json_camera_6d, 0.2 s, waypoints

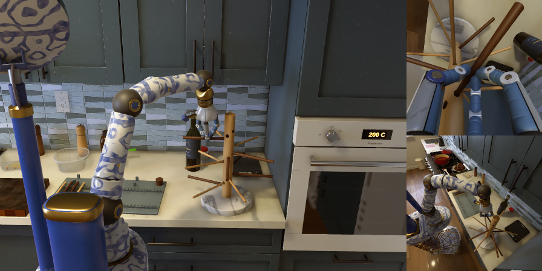R 19 2 1564, 7 82 56, 8 -57 82, 7, tips 0 -15 147, 7 7 144, -6 7 143. Base. Camera 906, 1 -92 -38
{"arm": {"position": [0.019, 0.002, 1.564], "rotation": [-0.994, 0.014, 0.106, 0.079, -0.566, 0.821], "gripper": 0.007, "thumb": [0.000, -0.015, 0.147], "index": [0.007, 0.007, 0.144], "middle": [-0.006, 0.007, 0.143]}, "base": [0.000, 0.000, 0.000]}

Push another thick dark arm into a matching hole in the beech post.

{"arm": {"position": [0.021, 0.003, 1.563], "rotation": [-0.994, 0.024, 0.103, 0.071, -0.568, 0.820], "gripper": 0.021, "thumb": [0.000, -0.019, 0.147], "index": [0.017, 0.010, 0.147], "middle": [-0.017, 0.010, 0.147]}, "base": [0.000, 0.000, -0.001]}
